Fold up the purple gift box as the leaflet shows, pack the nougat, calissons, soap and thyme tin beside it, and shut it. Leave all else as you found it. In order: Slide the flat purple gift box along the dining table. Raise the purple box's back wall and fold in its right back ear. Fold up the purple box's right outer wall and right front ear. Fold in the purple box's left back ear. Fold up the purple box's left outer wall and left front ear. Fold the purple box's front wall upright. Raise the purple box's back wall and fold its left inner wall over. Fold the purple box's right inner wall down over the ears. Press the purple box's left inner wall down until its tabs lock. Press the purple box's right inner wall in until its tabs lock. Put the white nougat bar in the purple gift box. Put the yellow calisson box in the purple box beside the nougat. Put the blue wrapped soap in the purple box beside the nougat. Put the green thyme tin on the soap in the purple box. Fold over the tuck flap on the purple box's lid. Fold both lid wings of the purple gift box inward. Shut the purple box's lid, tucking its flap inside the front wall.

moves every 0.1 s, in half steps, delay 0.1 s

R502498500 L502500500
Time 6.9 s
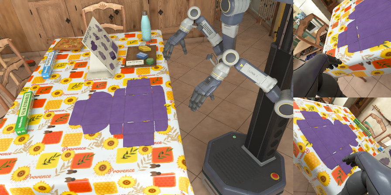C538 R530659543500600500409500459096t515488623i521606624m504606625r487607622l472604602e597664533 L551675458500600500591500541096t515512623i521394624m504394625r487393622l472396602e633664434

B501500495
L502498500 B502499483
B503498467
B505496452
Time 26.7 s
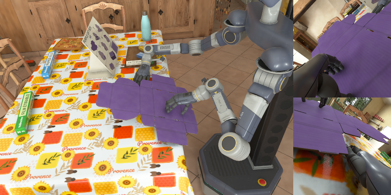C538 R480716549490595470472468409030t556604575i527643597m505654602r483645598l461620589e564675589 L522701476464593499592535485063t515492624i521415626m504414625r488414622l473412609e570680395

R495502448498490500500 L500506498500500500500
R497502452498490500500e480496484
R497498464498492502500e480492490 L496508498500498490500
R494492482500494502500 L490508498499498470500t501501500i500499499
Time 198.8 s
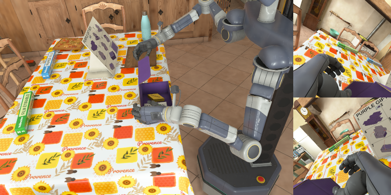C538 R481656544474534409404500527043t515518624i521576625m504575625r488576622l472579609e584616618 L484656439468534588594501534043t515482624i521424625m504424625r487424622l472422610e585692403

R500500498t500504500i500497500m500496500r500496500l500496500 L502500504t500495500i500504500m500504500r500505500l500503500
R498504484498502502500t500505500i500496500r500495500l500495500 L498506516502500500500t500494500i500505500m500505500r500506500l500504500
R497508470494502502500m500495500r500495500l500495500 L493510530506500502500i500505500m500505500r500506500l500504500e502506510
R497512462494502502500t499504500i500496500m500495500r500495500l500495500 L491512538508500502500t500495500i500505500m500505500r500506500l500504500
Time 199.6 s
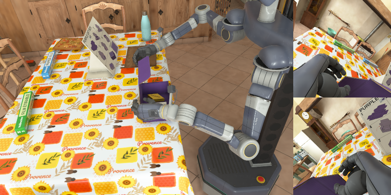C538 R478660533471526408404500530025t515526624i521567625m504565625r488565622l472567609e579634618 L481660450467527590594500535022t515472625i521435625m504435625r487437622l472431610e585695408

R502500492t500504500i500496500m500495500r500495500l500495500 Lt500495500i500505500m500505500r500506500l500506500
Rt500505500i500496500m500495500r500495500l500494500 L502498498t500495500i500505500m500505500r500506500l500506500
R502498500500504500500t500504500i500496500m500495500r500495500l500494500 L502500498500498500500t500495500i500505500m500505500r500506499l500506500
R506500498500520500500t500505500i500496500m500495500r500495500l500494500e512560500 L504500502500484500500t500495500i500505500m500505500r500501499l500506500
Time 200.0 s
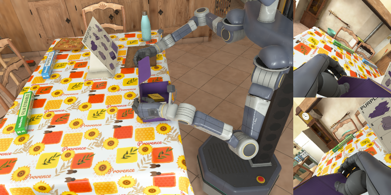C538 R478660532471526408405500530015t515531624i521563625m504560625r488560622l472561609e579635618 L481660451466526590594500535011t515467625i521440625m504441625r487443622l472438610e585696409

R510500494500538500500t500505500i500496500m500495500r500495500l500494500e512606490 L510500504500468500500t499495500i500505500m500505500l500506500
R516498494500546500500t500505500i500496500m500495500r500499500l500494500 L516500504500462500500t499500500i500506500m500505500l500506500
R520496495500546500500t500505500i500496500m500495500 L516498504500460502500t500498500m500503500l500505500
R524498491500546500500t500500499i500496500m500499500r500500499e481598451 L516500506500460502500t501485495i500506497m500503498r500503499l500504499
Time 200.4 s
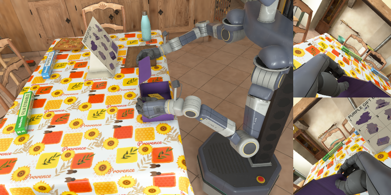C538 R480660532447526420417500555006t515535625i521558625m504554626r488558623l472554609e581654616 L482660451446526580583500556003t515465625i521447626m504446626r487442622l472445610e589700415

R526498487500546500500i500496500e464578443 L518500509500460500500t504471487i499512493m500506496r501504498
R533498481500546500500i500495500e450562437 L522500511500460500500t505462479i499517490m500509494r501506498l500501500
R537500475500542500500t501502500i500499500m500498499l500498500e440546432 L526500511500460500500t505465481
R537500465500534502500t502516496i499494497m500495498r500496499e440532434 L530500515500464498500t505467482i500518491m501511494r501507497l500501500
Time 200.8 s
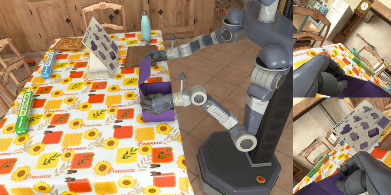C538 R486660530420526446444500583005t514534624i521555626m504554626r487559622l472552609e572674601 L486660453422526557559501580000t514459623i520447624m503445625r488442622l472448609e593705428

R535500461500524500500t504529488i499486493m501491496r500495498e444520438 L529502523500468500500t506468483i499519491
R523500471t505535482i498481491m501488494r501493497 L527502531500474500500i500519491
R508500484500502500500t505531483m501487493r501493497 L525500535502482500500r500503499
Rt505530484i497482491m501486493r501494498l500499500 L517500525502490500500
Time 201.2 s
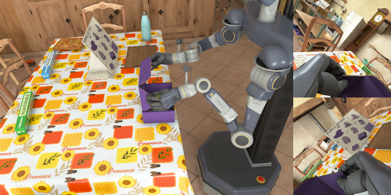C538 R490660526415526455454500589000t515541623i524552625m503554626r488557621l472551609e565677592 L492660457412525540542500591000t516459623i521447624m503447624r488446620l472449609e592706433

L508500512
hold
hold
hold
R520504487500500500500t505528486i500484492m501489494l501500500e504520484 L520506509498506498500t504471485i499516493m501507497
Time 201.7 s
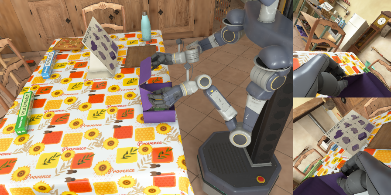C538 R490660525414526455454500589000t514541623i520552625m504553626r488557621l472550609e564677592 L493660458411525539540500592000t516459623i520447624m503447624r488446620l472449609e592706433

R539508479498502500500t504522490i500488494m501491495r500496499e511540466 L536510513498508500500t502477489i499512495m501506498r500499501
R543508471498504500500t503517493i500490496m500492496r500497499e509546454 L531508519500508500500t502481492i500510496m501505498
R533506467500504500500t502514495i500492497e503540450 L517506525500508498500t501484494i501509497
R519504465t502513495i500493497e500534448 L503504536t501486494i501508497m501504498
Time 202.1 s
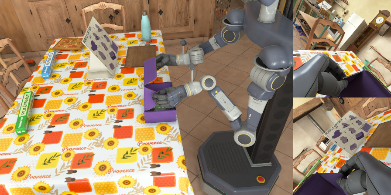C538 R497661522413525458456500590000t515540623i521552624m504553626r487555621l473550609e567686584 L498661461413525542543500590000t515460624i520447625m504447624r488445621l472449609e599707435

R509504462500500500500t501512496i499494498m501493497e495528450 L495502542t500487495i500507497m501503499
R501502458t500512496m501495498e485516454 L495502534t500488495i500507497m500503499
R497502454t499512496i500494498m500495498e483508455 Lt499488496i499508498
R497502462t499512496m500493497e491506470 Lt498490496i499509497m500505498
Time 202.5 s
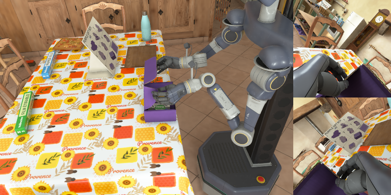C538 R499661516412525461459501591004t516537625i520556626m504556627r488554621l473550609e565690574 L498661465412525541543500590002t517461624i521443626m504444625r488445621l472449609e595707435

R499504474t498512496e498502488 Lt498490497m501506498
Rt498511496r500501500 Lm501507497
Ri499490497 Li500509497
hold
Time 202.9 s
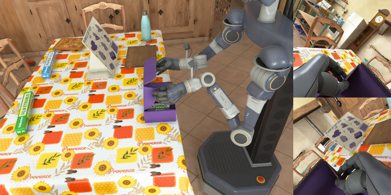C538 R498661514411525461460501592006t516536625i521558626m503557627r488554621l473550609e564691572 L498661465413525541543500590005t516463625i520443626m504443626r488445621l472449609e595707435

Rm501490496 Lt498489496
Rt497511496
Lt497489496m500506497
R502504484m501491496 L502504512
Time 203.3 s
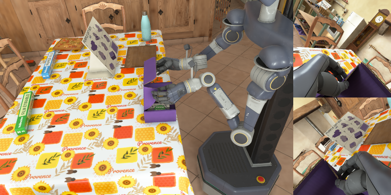C538 R498661514411525461460501592007t516535625i521558626m503557627r488555621l473550609e564691572 L498661465413526541543500590005t516463625i521443626m504443626r488445621l472449609e595707435

R512512486502494498500e518516493 L514512512500504498500
R524522489502496498500m501490495e536530485 L524522513500502498500
R530528489502496498500e542530489 L530528513498502498500
R528530491502496496500e546528491 L528530513498502496500
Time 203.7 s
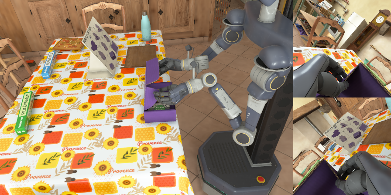C538 R501663514411525462461500592006t514535625i521557626m504556627r488555621l473550609e568694571 L501663466412525540542500591005t515463624i521442626m503444626r488445621l472449609e599708436

R524530495502498496500e552530488 L524532511498502496500
R524530497502500496500m501493498 L522534511498500496500
R522532499502502496500 L520534507498498494500t501490497
R520532501500502496500 L518534501498498494500
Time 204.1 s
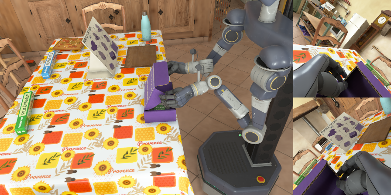C538 R508670515411528464463500593004t513536624i521556626m504554626r488555621l473550609e580701568 L507669466411527537539500592004t513462624i521442626m504445625r488445621l472449609e613709440

R520532505502504496500e544518493 L516534494498496494500
R518530507502504496500t502510497i500492496m500495497e554520488 L514532490496496494500t502491497i499511496
R510518502e536512491 L510522494498498496500
R504506496e512502496
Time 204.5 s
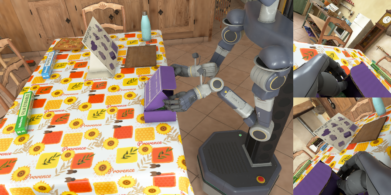C538 R511675517410530469467500594001t512538624i521554625m504553626r488555621l473550609e588704567 L511675464411530534535500594000t513461624i521445625m504447624r488445621l472449609e621708443

hold
Rt503509497i499494498l497500500 Lt503491497
Rt502507498i499495498m500497498l498500500 Lt503492498i500507498
Rt501502500i500498500m500499500l499500500 Lt503494498i500506498m500502500
Rt500499500i500501500m500501500r500501500l500501500 Lt503495498i500505498m500501500
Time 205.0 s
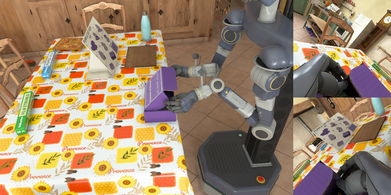C538 R511676517410530469467500594001t513537624i521554625m504553626r488555621l474550609e590704567 L511676463410530533535500594000t514461624i521445626m504447624r488445621l473449609e622708443

Rt500498500i500502500m500502500r500503500l499502500 Lt502495499
Rt499497500i500503500m500503500r500504500l500503500 Lt502496499r500499500
R502500498500500500500t500496500i500504500m500504500r500505500 Li499504499l498499500
Rt501488500i500513500m500516500r500510501l499521500
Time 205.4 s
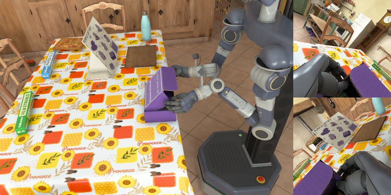C538 R511676517410531468467500594008t513534624i521558625m504556626r488559621l475553609e590704567 L511676463411530533535500594001t515462624i521445625m504447625r488445621l473449609e622708443

Rt502481500i500524499m500528500r500515501l499525500
Rt501482500i499525499m500522498r500519501l499524500 Lt500497499r500499500
Rt501489500i500512500m500511499
Ri500501501m500501500l499506499
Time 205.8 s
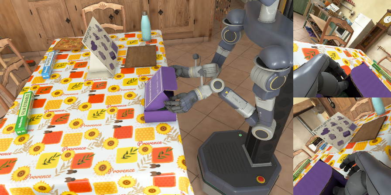C538 R511676517410531468467500594053t514515624i521584625m504582625r488579622l473581610e590704567 L511676464411530533535500594001t516462624i521444626m504447625r488444621l473449609e622708443

hold
Lr500499500
Rl500501500
R502498502500498500500 L500504502498500498500
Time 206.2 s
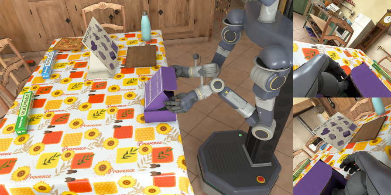C538 R511676517410531468467500594053t515513624i521581626m504581625r488581622l473583609e590704567 L511676464411530533535500594001t516462624i521445626m504447625r488443621l473449609e622708443

R516496510500490498500e505490536 L500504502498498498500
R529492521502480498500e506476572 L500504504500496498500
R529490527510470496500 L500504504500496500500
R515488530526460497500
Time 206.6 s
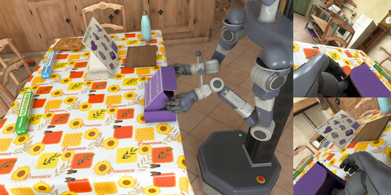C538 R515675519415532459457499590053t515513624i521581626m504581625r488581622l473583609e591702575 L511676463410530531532500595001t516462624i521445626m504447624r488443621l473448609e620708442

R503480536542450497500e514398644
R497472538556444500500e554394630 L500504504500500498500
R497464538562442502500e571394604
R495456536558446504500e558386586 L500504502
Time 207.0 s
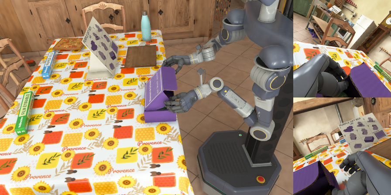C538 R517671528438555444423469556053t515513624i521581626m504581625r488581622l473583609e599676609 L511676464410530530532500595001t516462624i521445626m504447624r488443621l473448609e620708442

R493446528556446508500e538366573
R502416496560444518500e500360556
R515390458563442528500e461364535
R520406427563440532500e434368514
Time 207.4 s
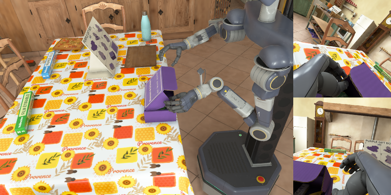C538 R518654528452573451416445500053t515513624i521581626m504581625r488581622l473583609e599646622 L511676464410530530532500595001t516462624i521445626m504447624r488443621l473448609e620708442

R515438410559446530500e414364494
R501470402543468521500e371404460
R487490398524494511500e334454429
R483500399514508504500e331470399
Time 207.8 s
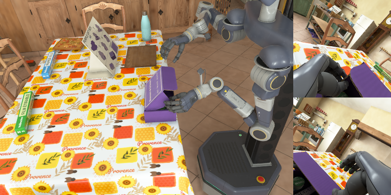C538 R518646507452580465430440460053t515513624i521581626m504581625r488581622l473583609e571624614 L511676464410530530532500595001t516462624i521445626m504447624r488443621l473448609e620708442

R487506412510512502500e363472394
R492514428506512502500e399484401
R495530450504510500500e432498422
R497540470502510498500
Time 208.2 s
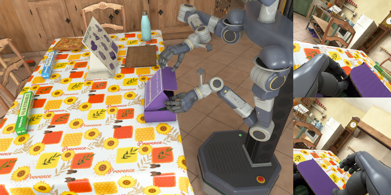C538 R515650491448582474427442463053t515513624i521581626m504581625r488581622l473583609e548620593 L511676463410530530532500595001t516462624i521445626m504447624r488443621l473449609e619708442

R500526488 Lr500499500l497499501
hold
hold
R502500500t500499500
hold
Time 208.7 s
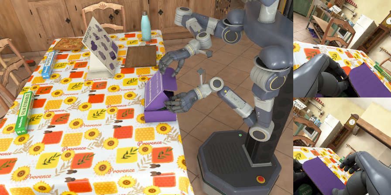C538 R515653490448582475426443465053t515513624i521581626m504581625r488581622l473583609e545622589 L511676463410531530532500595001t516462624i521445626m504447624r488442621l473449609e619708442

hold
R500500498
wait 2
Lr500499500
Lt500499500i500502500l498500500
Lt500501500i500499500m500499500r500501500l500499500
R502500500t501500501 Lt500502500i500498500m500498500r500499500l500498500
Lt500503500i500497500m500497500r500497500
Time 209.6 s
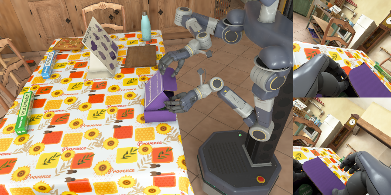C538 R515653490448582476426443465053t515513624i521581626m504581625r488581622l473583609e545622589 L511676464410531530532500595003t516463624i521444626m504446624r488441621l474448609e619708442

Lt500504500i500496500m500496500r500495500l499496500
Rt501499500 Lt500508500i500491499m500490500r500491500l498485500
Lt500512500i500485499m500489500r500489500l498480500
Li500487499m501485500r500492500l499485500
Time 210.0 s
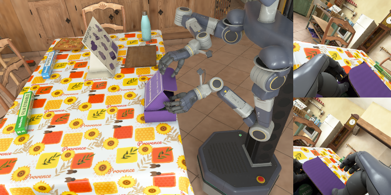C538 R515653490448582476426443465052t515513625i521581626m504581625r488581622l473583609e545622589 L511677464410531530532500595017t516469624i521436625m504438624r488434621l473438609e619708442

Li500495500m500491501r500497500l500492500
Lm500497501
Li500502500l500499500
Lm500502500
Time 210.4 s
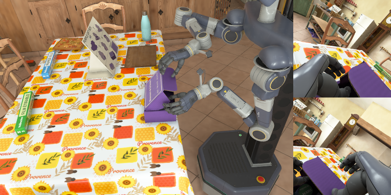C538 R515653490448582475426443465053t515513625i521581626m504581625r488581622l473583609e545622589 L511677464410531530532500595033t515477624i521429625m504429625r488428621l473426609e619708442

Li500501500
hold
Rt500498499 L514500490500510500500
L535500479500526500500
L537496471492534502500
Rt500499500 L521492471482534505500
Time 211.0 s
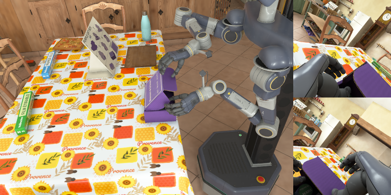C538 R515653490448582475426443465054t515512624i521581626m504581625r488581622l473583609e545622589 L515677461415532542544500590033t515477624i521429625m504429625r488429621l473426609e637704449

L505494474476534507500
L499494476472532507500
L497492476470532509500
Rt500501501 L495492476468532509500
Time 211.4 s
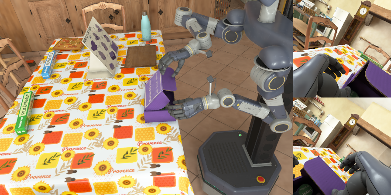C538 R514653490448582475426443465054t515512624i521581626m504581625r488581622l473583609e545622589 L517676456426537556565519574033t515477624i521429625m504429625r488429621l473426609e639703446

L495492474468532509500
L491490474466534509500
L483488469462540511500
L477486463456546513500
